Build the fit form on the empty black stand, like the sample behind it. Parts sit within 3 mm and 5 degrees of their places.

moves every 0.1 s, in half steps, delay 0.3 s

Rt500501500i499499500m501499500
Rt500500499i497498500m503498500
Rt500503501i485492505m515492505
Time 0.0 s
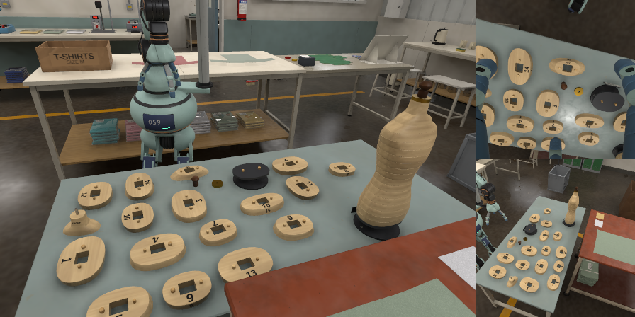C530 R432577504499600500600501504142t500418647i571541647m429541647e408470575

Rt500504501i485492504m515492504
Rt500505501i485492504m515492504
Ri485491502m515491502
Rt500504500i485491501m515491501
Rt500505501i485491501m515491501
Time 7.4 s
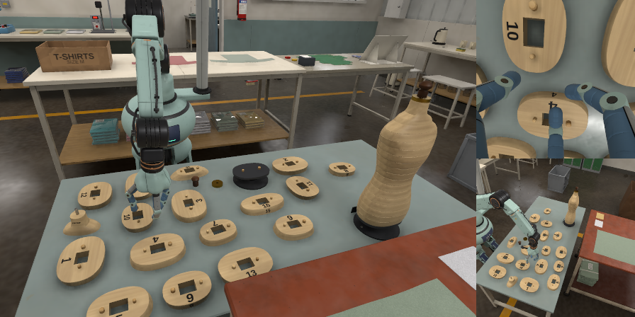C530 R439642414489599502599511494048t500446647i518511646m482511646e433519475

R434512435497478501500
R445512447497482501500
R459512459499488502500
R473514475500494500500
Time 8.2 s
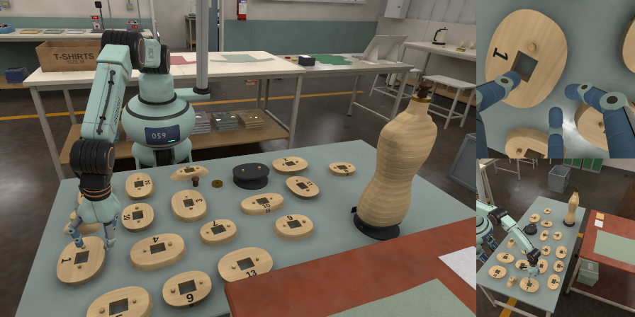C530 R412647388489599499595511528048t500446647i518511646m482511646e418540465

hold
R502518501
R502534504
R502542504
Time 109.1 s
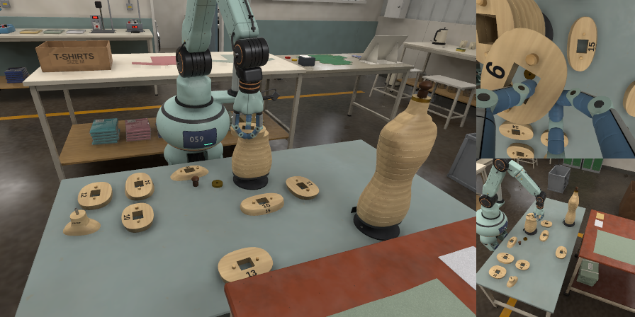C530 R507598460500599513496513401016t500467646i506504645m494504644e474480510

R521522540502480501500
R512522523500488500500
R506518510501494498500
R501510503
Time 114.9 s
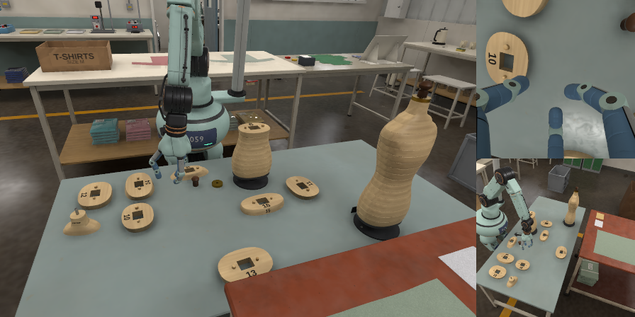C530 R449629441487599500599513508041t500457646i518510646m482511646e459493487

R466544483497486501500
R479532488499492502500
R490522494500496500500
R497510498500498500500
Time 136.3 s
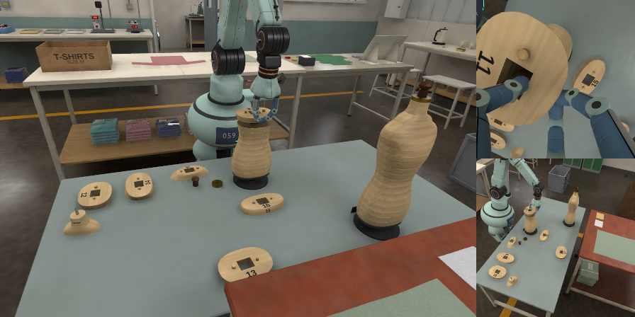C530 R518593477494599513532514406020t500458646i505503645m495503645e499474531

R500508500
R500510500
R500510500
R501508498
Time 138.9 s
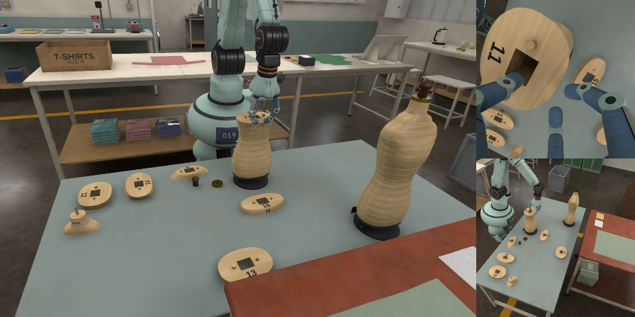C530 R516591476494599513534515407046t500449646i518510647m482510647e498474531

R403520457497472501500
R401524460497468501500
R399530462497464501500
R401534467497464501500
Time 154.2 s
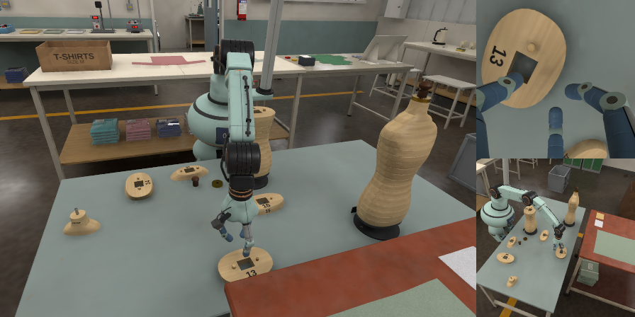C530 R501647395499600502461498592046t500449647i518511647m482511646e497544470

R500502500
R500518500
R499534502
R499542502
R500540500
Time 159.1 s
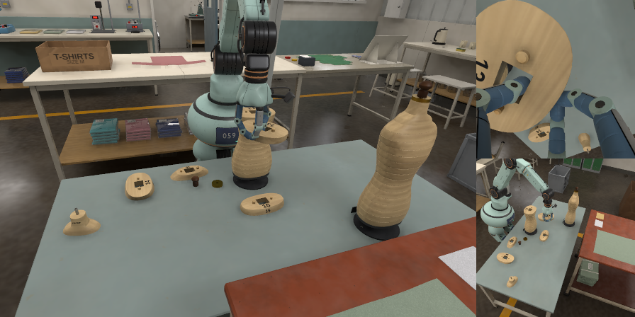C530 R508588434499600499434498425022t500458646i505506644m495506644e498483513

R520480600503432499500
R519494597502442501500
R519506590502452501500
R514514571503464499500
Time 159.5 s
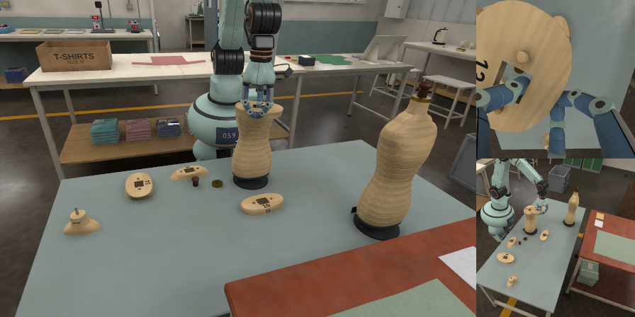C530 R512579451499600498481498402022t500458646i505506644m495506644e497475530

R511518553503474499500
R507518532502486501500
R503516515502492501500
R501508505
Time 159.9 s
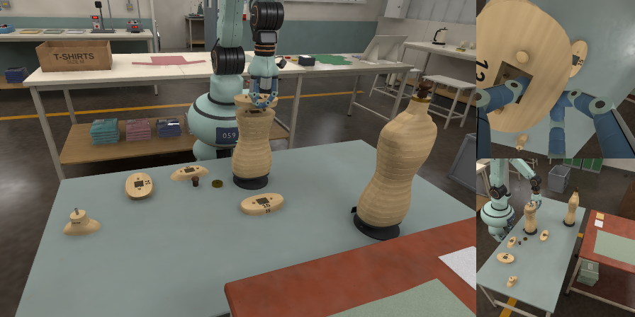C530 R516579473499600498525499403022t500458646i505506644m495506644e494470544

hold
hold
R500500500
R500504500
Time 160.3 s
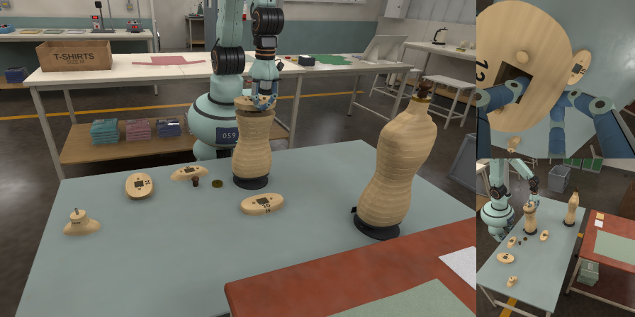C530 R517582477499600499532499405022t500458646i505506644m495506644e494470546

R503506499503500499500
R503508499
R501508498
R500508500
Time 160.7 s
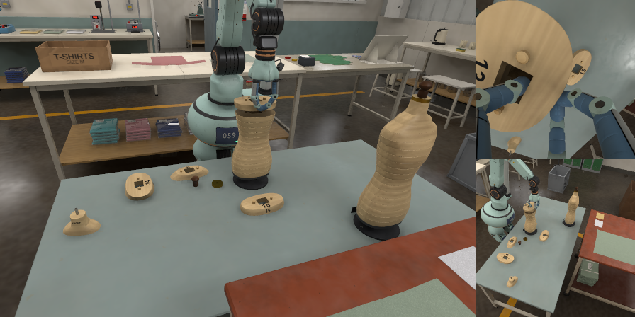C530 R517582478499600499532499405022t500458646i505506644m495506644e494470545

R500508500
R500508500
R500508500
R500508500
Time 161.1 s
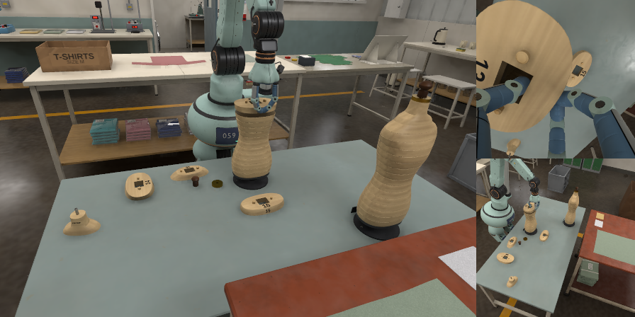C530 R518584477499600500532500405022t500458646i505506644m495506644e494470544

R500508500
R501510498
R501510498
hold
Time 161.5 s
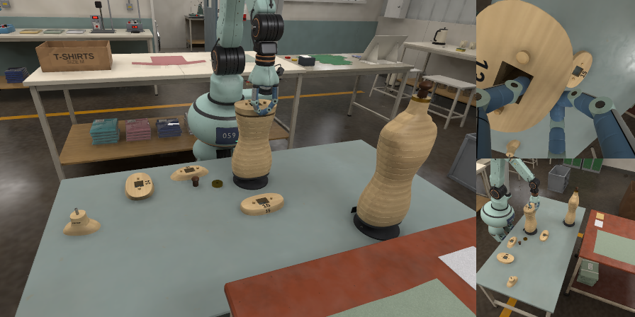C530 R518586477499600500532500405022t500459646i505506644m495506644e495471543

hold
Rt500501500i498496498m503496498
Rt500488500i508502502m492502501
R500502500t500484499i508502501
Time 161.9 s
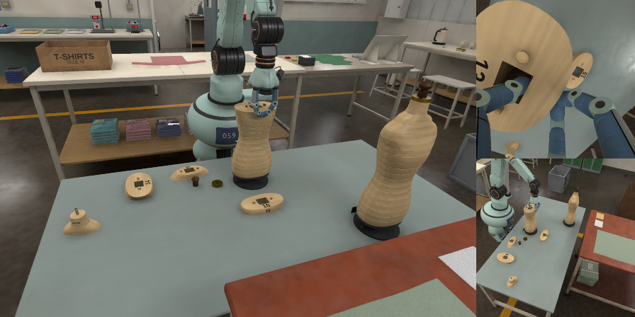C530 R518588477499600500532500405022t500459646i505506644m495506644e495471541

Rt500484498i508503501m492503501
Rt500499500i508504502m491504502
Rt500507501m494503501
Rt500509501
hold
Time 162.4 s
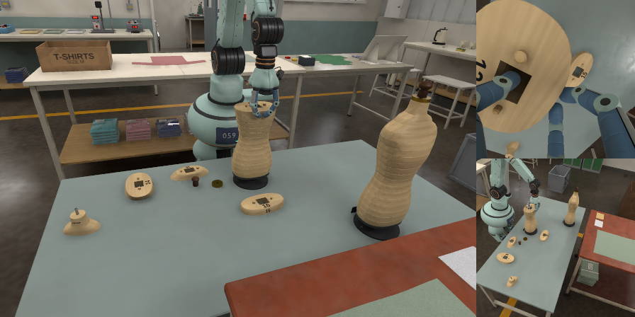C530 R518588477499600500532500405038t500446646i512507645m489507645e495471541

hold
hold
R500488500
R498474499
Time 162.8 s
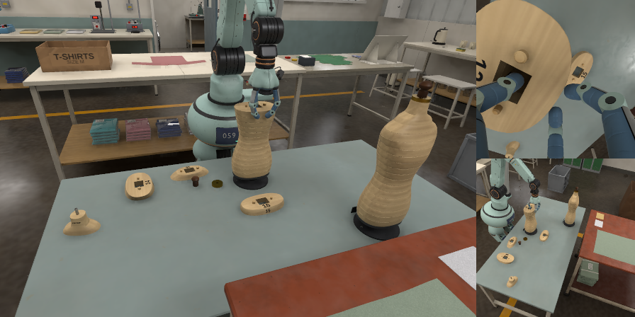C530 R518588477499600500532500405045t500451646i518510647m482510646e495471541

R493456500500504500500
R484444500500508500500
R465448496498512499500
R443464494500514500500
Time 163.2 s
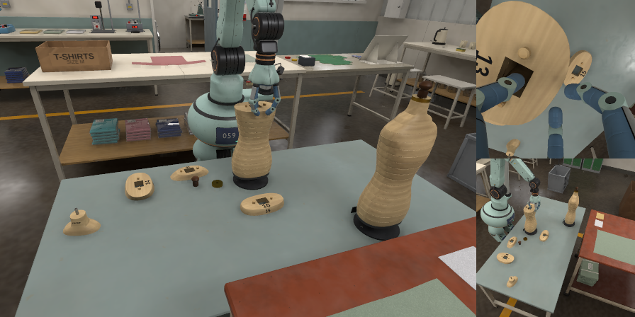C530 R518584477499600500532500405045t500451646i518510647m482510646e495471543

R419486492500518500500
R404506490499524502500
R398524489497528501500
R398534489497530501500
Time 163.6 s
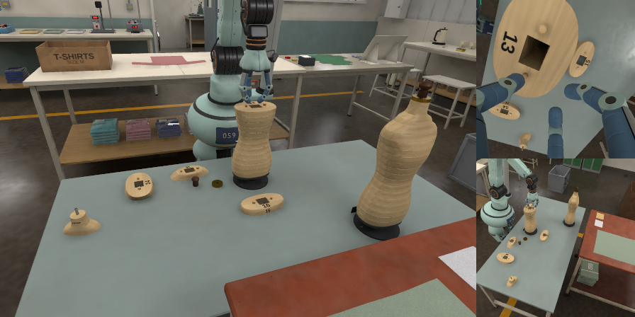C530 R508574476500600500523500403045t500451646i518510647m482510646e492469550

R399540490498534503500
R401546491498536503500
R403552492498538503500
R404554490496540502500
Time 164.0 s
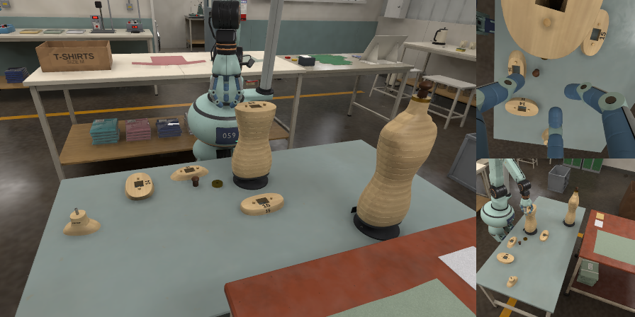C530 R486580474501600498501498400045t500451646i518510647m482510646e492469549

R408556490496540502500
R407560492498540503500
R408560490498540503500
R410562491498542503500
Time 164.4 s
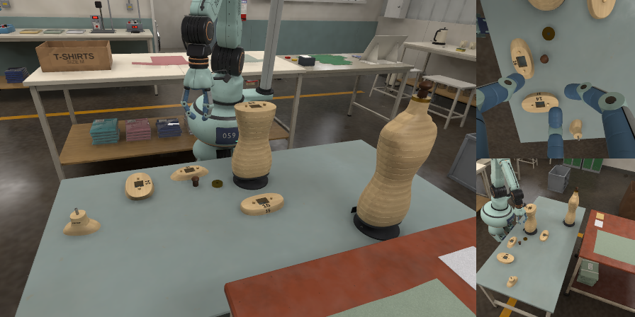C530 R468589472499600497476497403045t500451646i518510647m482510646e489471539

R412564492498542503500
R413566491496540502500
R415568492498538503500
R415568492498536503500
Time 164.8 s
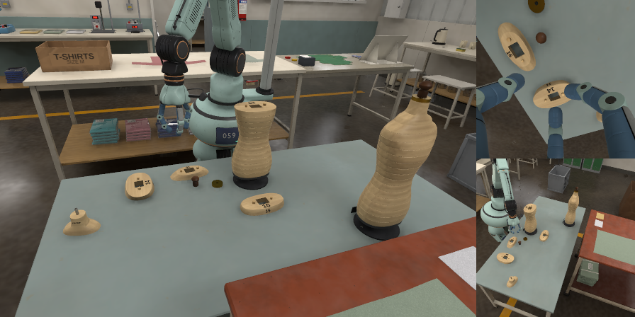C530 R446603471497600496445495417045t500451646i518510647m482510646e480476525

R416572493498536503500
R419572492498534503500
R420572490498532503500
R422572491498528503500
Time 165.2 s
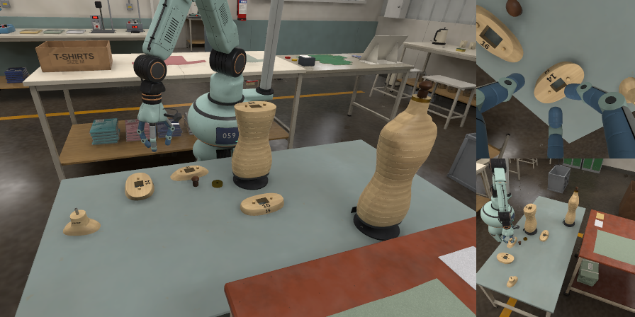C530 R427618469495600496424493436045t500451646i518510647m482510646e467485513

R428570492498524503500
R439564494499520502500
R452556495499514502500
R463546497499510502500
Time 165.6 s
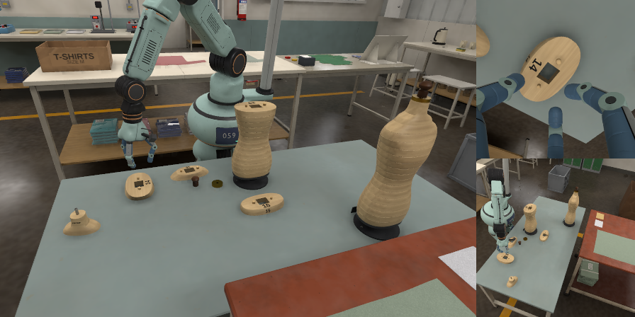C530 R410633467492600497411492454045t500451646i518510647m482510646e453498504

R476532497499506502500
R487520499499504502500
hold
R500502500
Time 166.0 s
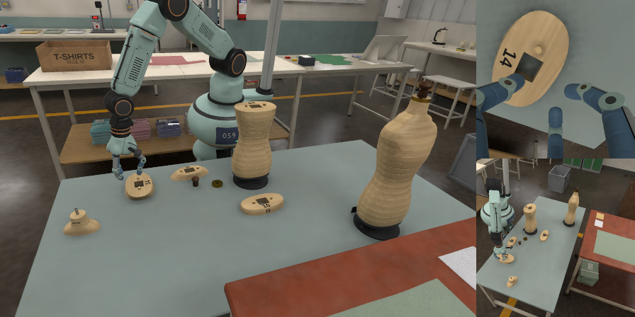C530 R400643466492600497407491463045t500451646i518510647m482510646e443509499

hold
hold
R498516499
R497534498
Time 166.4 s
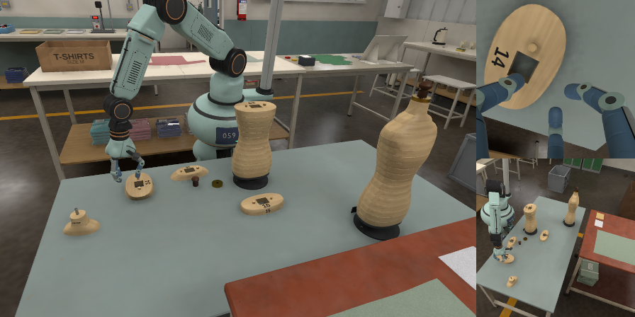C530 R399646466491600497407490465045t500451646i518510647m482510646e442511498

R497542498
R498542499
R502534501
R502520501
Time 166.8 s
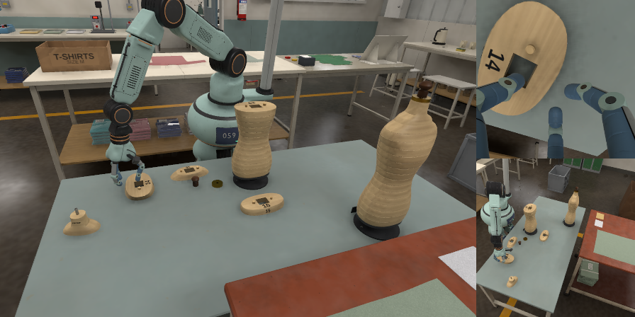C530 R398650466491600497407490465045t500451646i518510647m482510646e441514497

R500510500
hold
hold
hold
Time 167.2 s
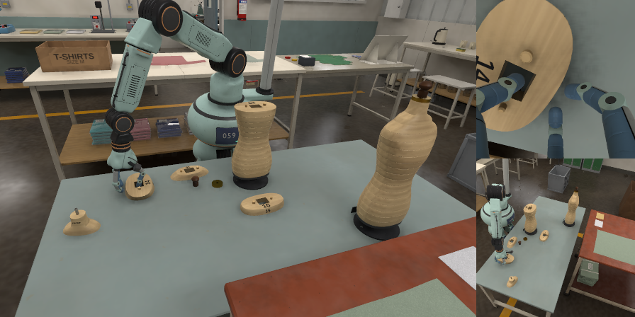C530 R398657466491600497407491465045t500451646i518510647m482510646e439519495

Rt500505500i495497499m504498500
hold
Rt500505500i495497499m504498500
Rt500505500i496498500m504498500
R500502500t500505500i497498500m504498500
Rt500500501i496498500m504498500
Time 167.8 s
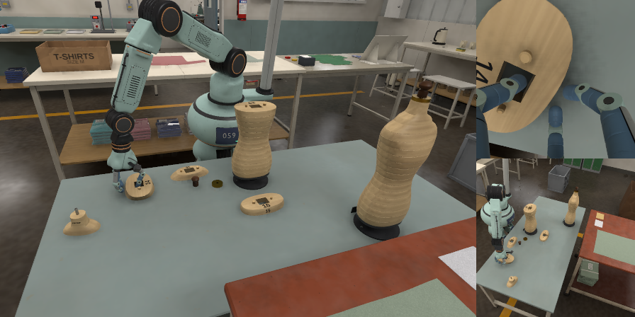C530 R398657466491600497407490465040t500454646i516509647m483510646e438520495

Rt500498500i496498500m504498500
Ri496498500m504497500
Ri496498500m504497500
Ri500499500m504497500
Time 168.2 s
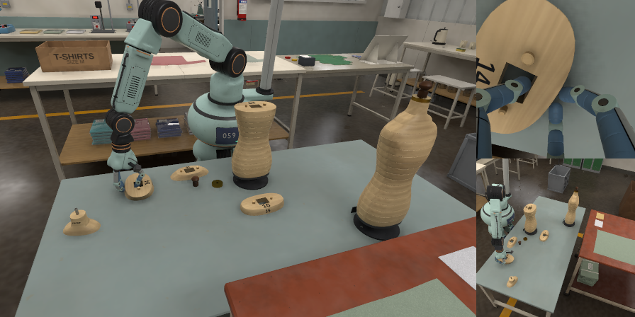C530 R398658466491600497407490465029t500459647i511506646m488507647e438520495

Ri501500500m505497500
Rt500508499i490494494m510495494
Rt500518496i480489486m518489485
Rt500525493i473485478m525486477
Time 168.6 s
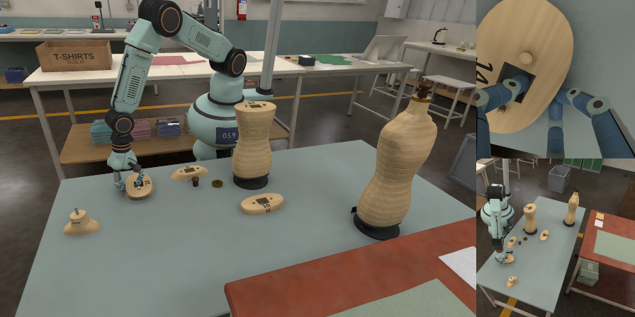C530 R398658466491600497407490465025t500456646i507504647m492504647e438520495

Rt500523493m524486479
Rt500524493i474486479m525486479
R501498498
R501488498
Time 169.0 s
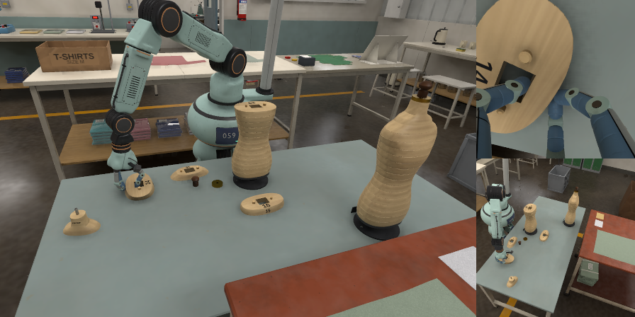C530 R398658466491600497407490465019t500459646i506503645m495503645e438520495

R504472498500498500500
R515448495500492500500
R530428492501488498500
R547414488501484498500
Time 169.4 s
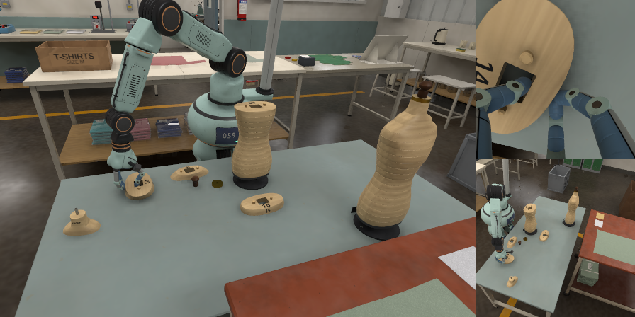C530 R398657466491600497407490465019t500460646i505503645m495503646e439519495

R555408486502478501500
R562408485502474501500
R565410485501472498500
R568412487501472498500
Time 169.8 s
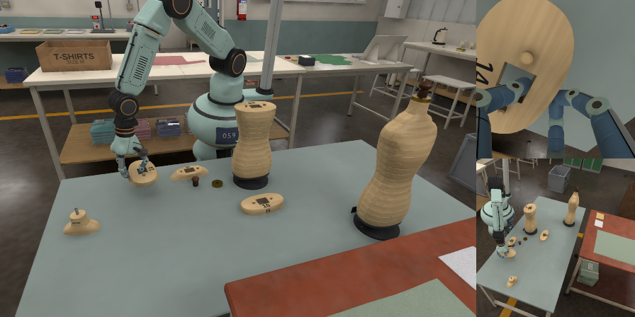C530 R404642464491600496410490457019t500460646i505504645m495503646e446507498

R570412488501470498500
R573414487501466498500
R574416488501464498500
R577420492501464498500
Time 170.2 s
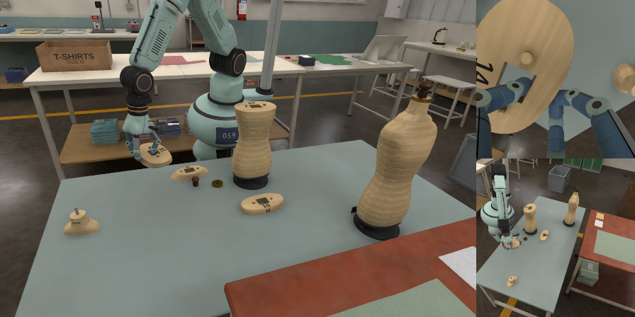C530 R418623461491599495421490440019t500460646i505504645m495503646e460493505

R580420494501462498500
R581424497501462498500
R584424496501462498500
R586426500501462498500
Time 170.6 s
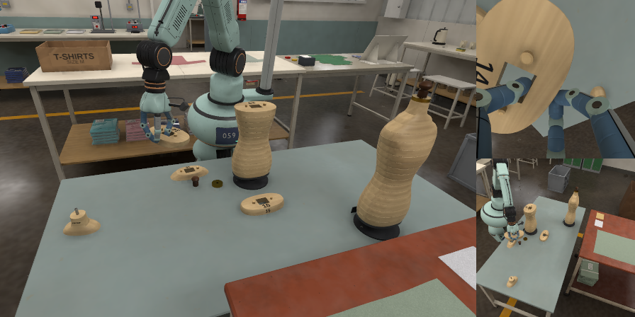C530 R437602458493599493442490419019t500460646i505504645m495503646e473482516

R588434505501462498500
R592438510501462498500
R597442513501462498500
R598448518499464497500
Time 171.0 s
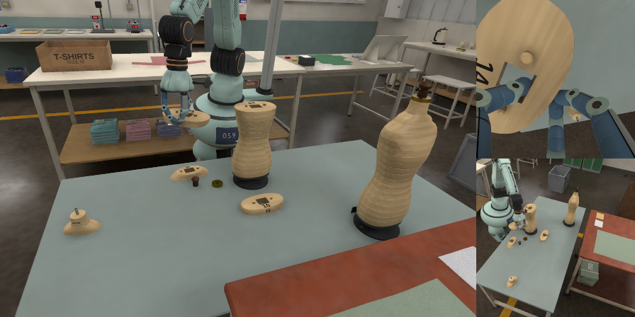C530 R455586458495599491467490406019t500460646i505504645m495503646e484475528

R601454522499466497500
R602462528501468498500
R604470533501468498500
R602480536501470498500
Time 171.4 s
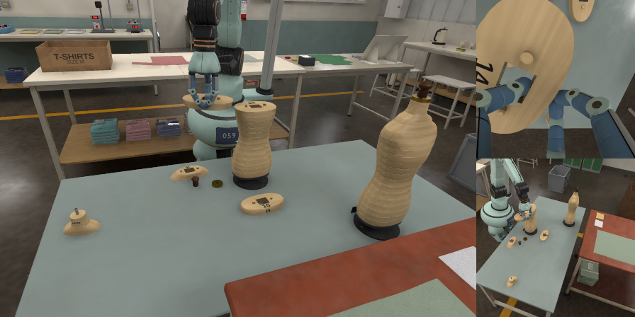C530 R476574461498599490494490401019t500460646i505504645m495503646e490471541

R601488541501474498500
R597500541501478498500
R586512539501482498500
R567524532503486499500
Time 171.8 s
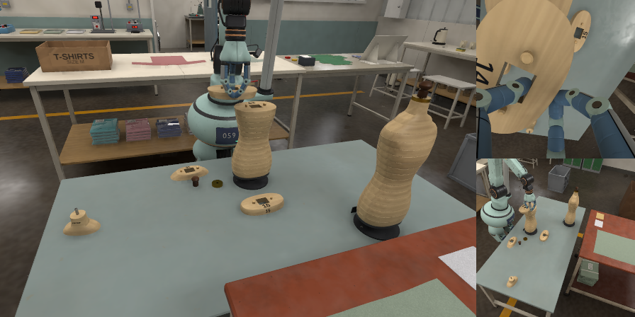C530 R498569469500599490517490402019t500460646i505504645m495503646e492469552

R547530523504490498500
R525528512502494497500
R510520506501496498500
R503510502
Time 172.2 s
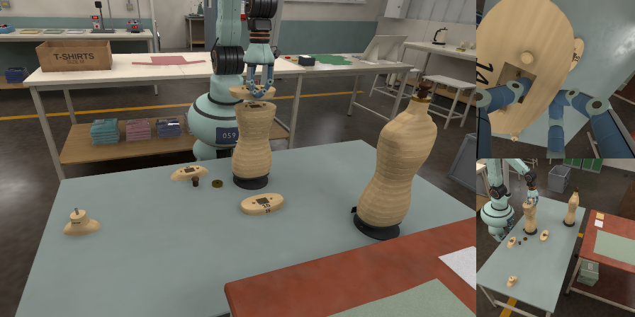C530 R513571476501599490528490405019t500460646i505504645m495503646e490469556

hold
hold
hold
R500502500
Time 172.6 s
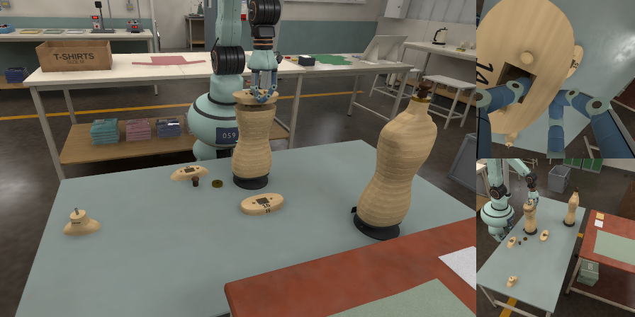C530 R517576478502600491532491406019t500460646i505504645m495503646e491469554

R502506501498500499500
R502508501
R502508501498500499500
R500508500
R500508500
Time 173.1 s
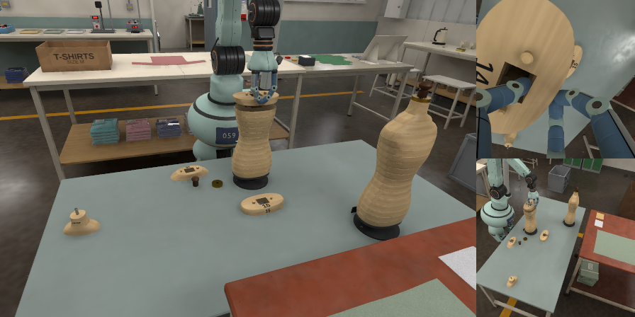C530 R517576478503599490532490406019t500460646i505504645m495503646e491469554

R500508500
R500508500
R500508500
R500508500
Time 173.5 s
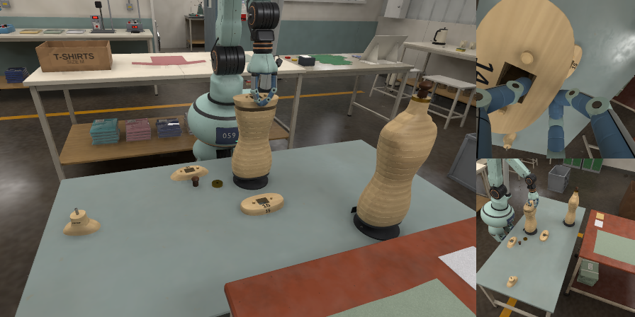C530 R517578478503599489532489406019t500460646i505504645m495503646e491469553

R500508500
R501510498
hold
hold
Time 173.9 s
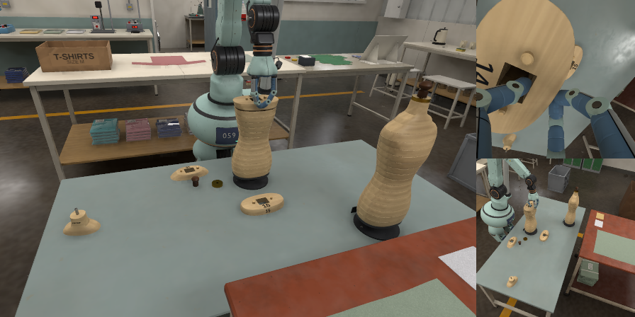C530 R517580478503599489532489406018t500461646i505504645m495503646e491469552

R500502500
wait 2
Rt500488500i506503500m494503500
Rt500482499
Rt500481499m494503500
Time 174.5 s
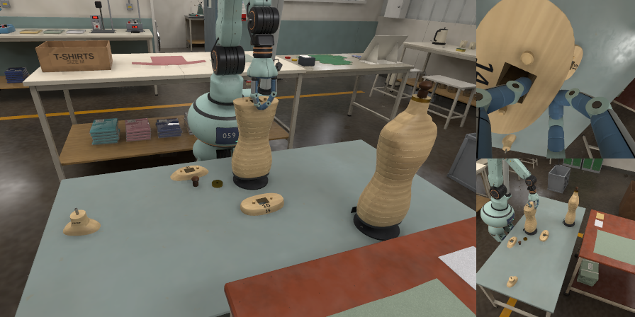C530 R517581477503599489532489406018t500461646i505504645m495503646e491469551

Rt500493500i508505502m493504501
Rt500504501i508505502m492505501
Rt500510501m493504501
Rt500507501
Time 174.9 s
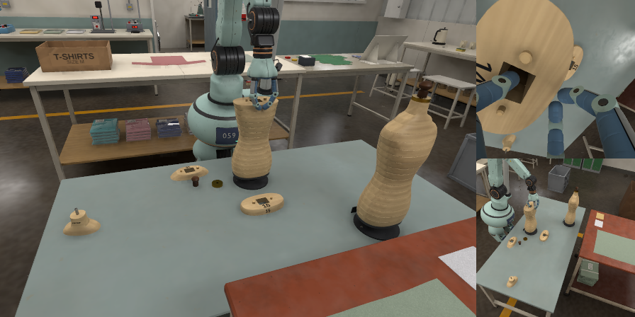C530 R517582477503599489532489406038t500443645i511506645m490506645e492469551

hold
hold
R500488500
R501476498
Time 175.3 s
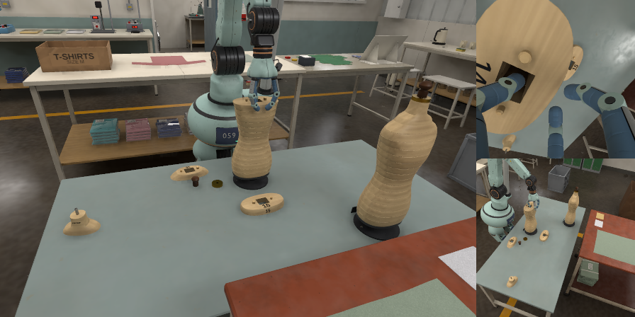C530 R517582477503599489532489406043t500452647i518510647m483510646e492469551

R504460493500504500500
R509452484500508500500
R519456467500514500500
R529470447502520501500
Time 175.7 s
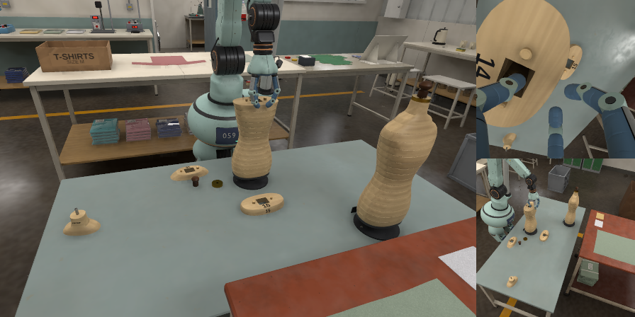C530 R518578477503599489531489406044t500452647i518510647m482510647e491469552

R530492429502526501500t500499500
R524514419502532501500
R506534422502536501500
R489552428501540498500
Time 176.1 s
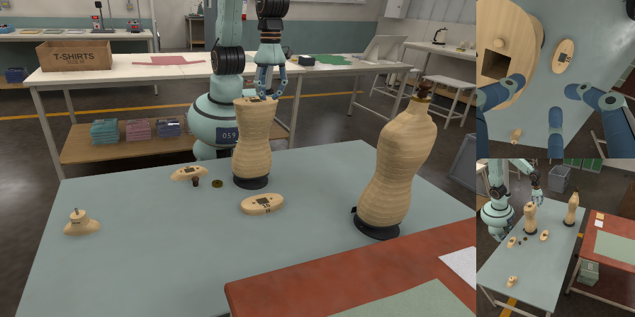C530 R521570471502599489522489403044t500452647i518510647m482510647e492469550

R471566443501544498500
R458580452502550501500
R454588464502552501500
R456592472501552498500
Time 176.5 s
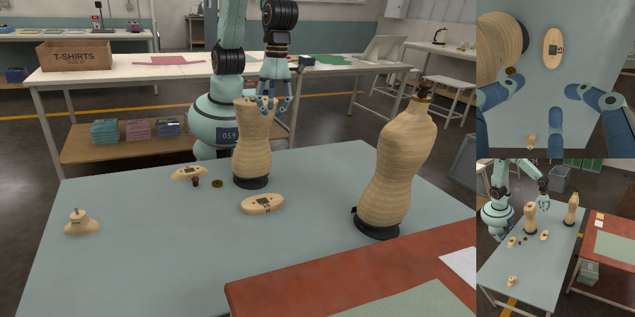C530 R522578453499600492491492401044t500451647i518511647m482510647e498474532

R461594479501554498500
R464598486501554498500
R471600490501550498500
R477602491501548498500
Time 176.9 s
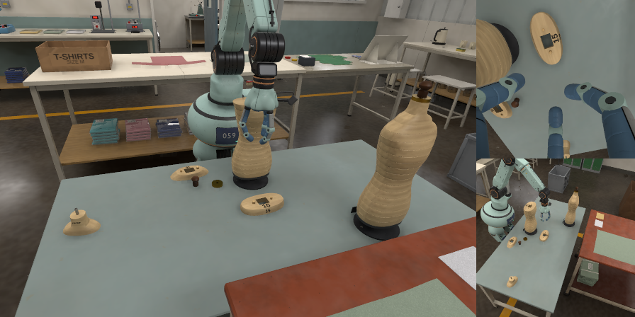C530 R514595446496600494458493409044t500451647i518511647m482510647e500481517

R481604493501546498500
R485600494501542498500
R490596497500536500500
R494582499500526500500
